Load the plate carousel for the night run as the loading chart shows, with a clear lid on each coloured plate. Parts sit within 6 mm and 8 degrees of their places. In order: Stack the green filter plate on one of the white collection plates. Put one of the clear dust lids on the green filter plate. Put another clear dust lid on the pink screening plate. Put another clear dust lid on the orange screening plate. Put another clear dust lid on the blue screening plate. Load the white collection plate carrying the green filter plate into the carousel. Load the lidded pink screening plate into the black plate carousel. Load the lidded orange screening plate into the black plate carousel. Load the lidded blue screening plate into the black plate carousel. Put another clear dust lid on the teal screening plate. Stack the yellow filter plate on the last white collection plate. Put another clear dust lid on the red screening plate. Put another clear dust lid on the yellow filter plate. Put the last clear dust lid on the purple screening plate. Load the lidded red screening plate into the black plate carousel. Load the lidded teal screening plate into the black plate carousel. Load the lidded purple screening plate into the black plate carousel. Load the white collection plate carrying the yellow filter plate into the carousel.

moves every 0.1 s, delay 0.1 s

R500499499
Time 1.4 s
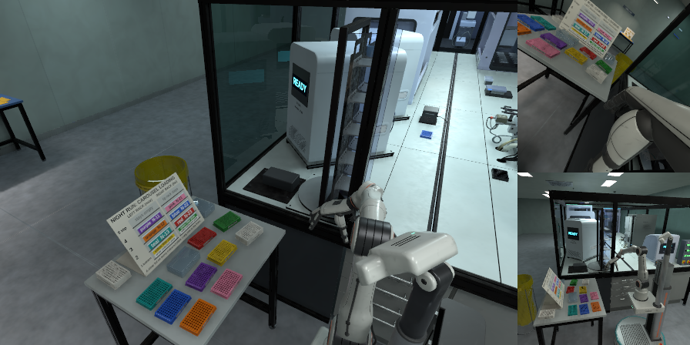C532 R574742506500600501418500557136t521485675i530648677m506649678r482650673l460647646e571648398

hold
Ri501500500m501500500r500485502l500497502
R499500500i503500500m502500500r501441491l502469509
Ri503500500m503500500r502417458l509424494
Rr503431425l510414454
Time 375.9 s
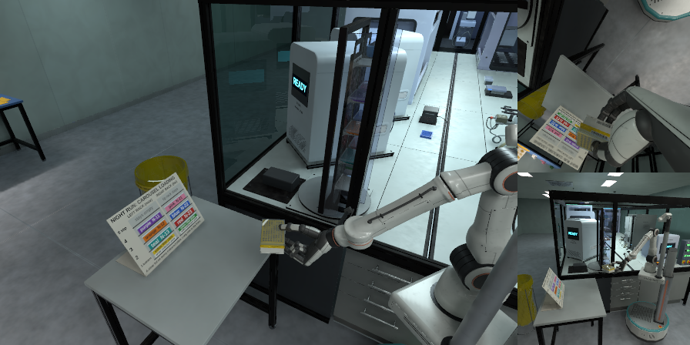C532 R523698463409501541501600500044t522534676i534599678m509599678r486561579l468559572e663607416

R544482540500491500500
R544485538500493500500
R545487534500494501500
R546489533500494501500m500486495
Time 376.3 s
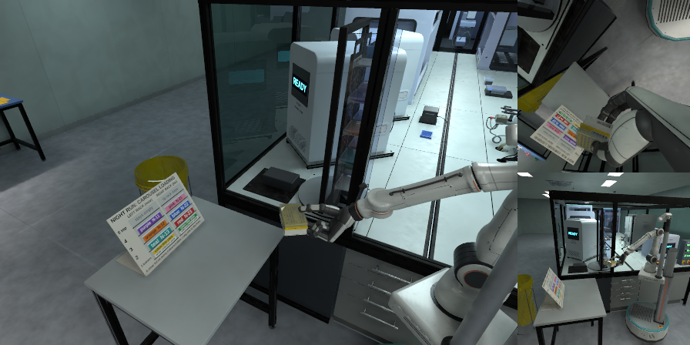C532 R545692480403501526501600499044t522534676i534599678m509599678r486561579l468559572e679607409

R546490530500494501500
R548491529501494500500
R550493526501495500500
R552495525501496501500
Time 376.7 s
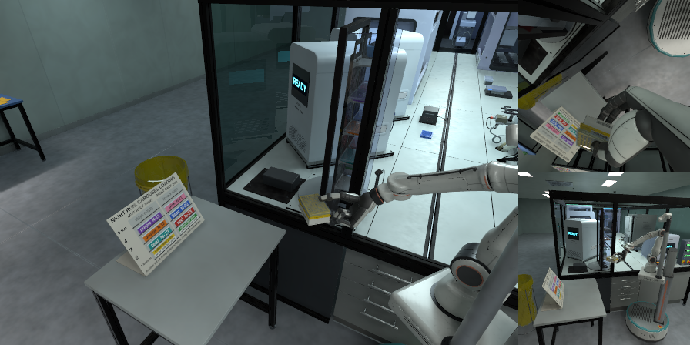C532 R564689490401502517501600499044t522534676i534599678m509599678r486561579l468559572e679609399

R553497522501497501500
R554499519501497501500
R557501517501497501500
R559502515
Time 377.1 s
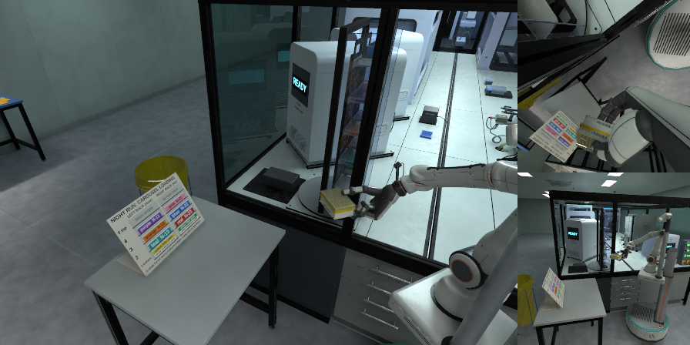C532 R588690497401501511501600500044t522534676i534599678m509599678r486561579l468559572e673609396

R561503513
R562505510
R563507509500503501500
R563510511500507502500i498486496
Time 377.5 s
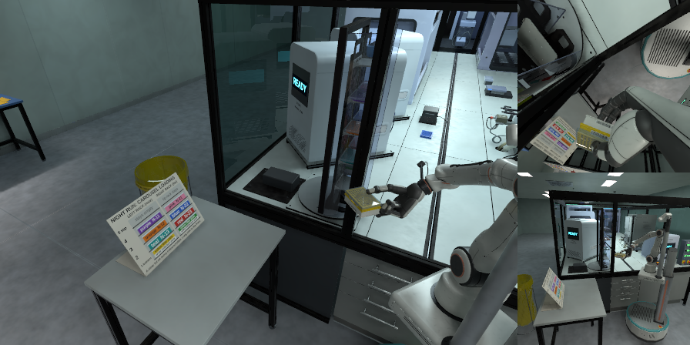C532 R616692502401501512501600500044t522534676i534599678m509599678r486561579l468559572e666608400

R561513514500510501500
R556517522500515500500
R550519531500519500500
R542520541501522499500
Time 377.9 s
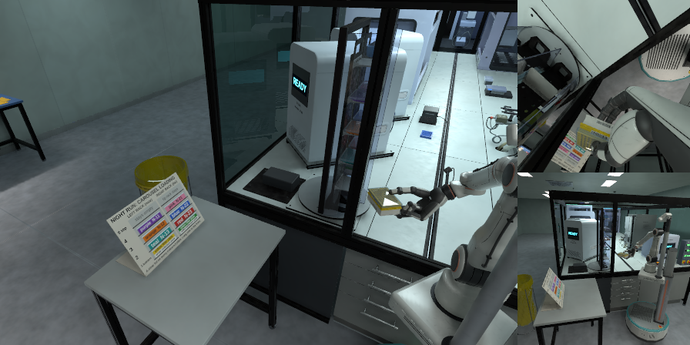C532 R641700511405500532500600499044t522534676i534599678m509599678r486561579l468559572e666607410

R535518549501523499500
R527516555501523499500
R522514558500523499500
R514513558500523499500
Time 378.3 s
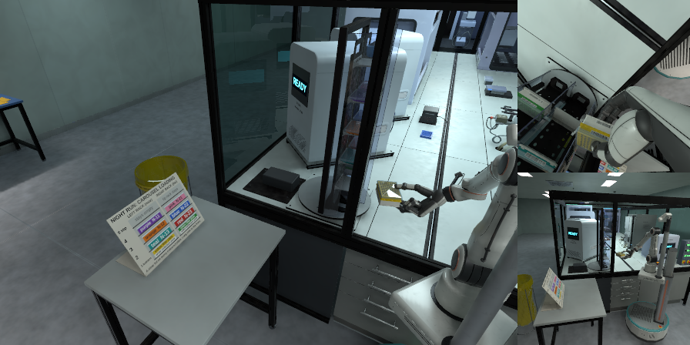C532 R654707536420499560500600501044t522534676i534599678m509599678r486561579l468559572e671607422

R506513557499521499500
R493511549499517500500
R481508539499512500500
R476505527
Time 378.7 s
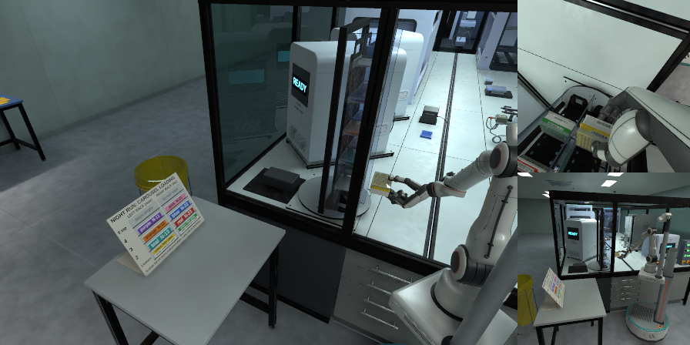C532 R651712558436499577500600501044t522534676i534599678m509599678r486561579l468559572e672608432

R476502518499503499500
R482501511
R489500507
hold
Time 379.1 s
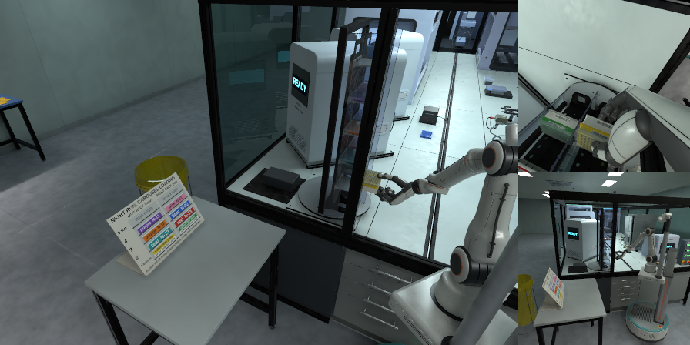C532 R643714564438500578500600500044t522534676i534599678m509599678r486561579l468559572e671609436

R499499502
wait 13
Rl500500501
hold
R498499501
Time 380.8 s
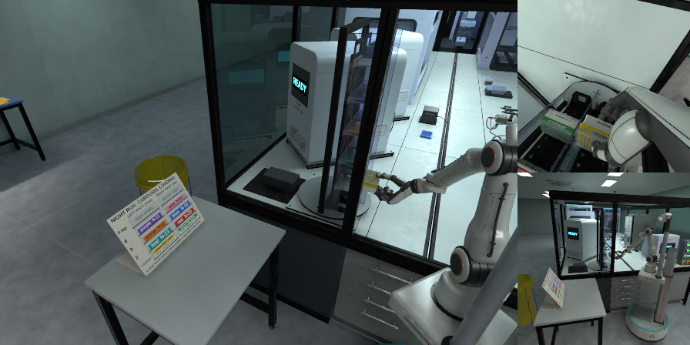C532 R643714564438500578501600500044t522534676i534599678m509599678r486561579l468559572e670609436

R490500506
R481502511499499499500
R474504515498499498500
R473504516499500498500l501500500
